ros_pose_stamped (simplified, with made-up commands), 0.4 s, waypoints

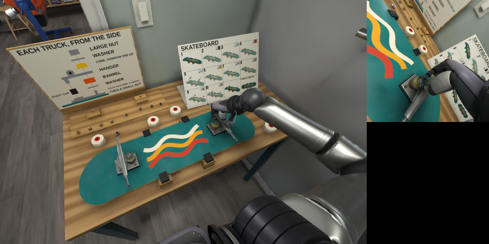R 437 -325 123, -1 0 -100, 98 21 -1, 4, tips 11 28 104, 13 50 105, 6 38 53, -8 35 48. Base. Head -25 52. Camera 119 -34 635, 56 -26 -79, -42 -91 0
pose: {position: {x: 0.4368, y: -0.3245, z: 0.1230}, orientation: {x: -0.627, y: -0.779, z: 0.002, w: 0.003}}
gripper: {position: 0.0039}
thumb: {thumb_x: 0.0111, thumb_y: 0.0275, thumb_z: 0.1040}
index: {index_x: 0.0133, index_y: 0.0505, index_z: 0.1054}
middle: {middle_x: 0.0056, middle_y: 0.0376, middle_z: 0.0528}
ring: {ring_x: -0.0084, ring_y: 0.0349, ring_z: 0.0476}
base: {forward: 0.0000, left: 0.0000, turn_left: 0.000}
head: {pan: -0.435, tilt: 0.906}

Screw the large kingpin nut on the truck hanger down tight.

pose: {position: {x: 0.4362, y: -0.3259, z: 0.1232}, orientation: {x: -0.860, y: -0.510, z: -0.001, w: 0.005}}
gripper: {position: 0.0000}
thumb: {thumb_x: 0.0191, thumb_y: 0.0565, thumb_z: 0.0900}
index: {index_x: 0.0184, index_y: 0.0218, index_z: 0.0902}
middle: {middle_x: 0.0055, middle_y: 0.0377, middle_z: 0.0526}
ring: {ring_x: -0.0084, ring_y: 0.0359, ring_z: 0.0466}
base: {forward: 0.0000, left: 0.0002, turn_left: 0.000}
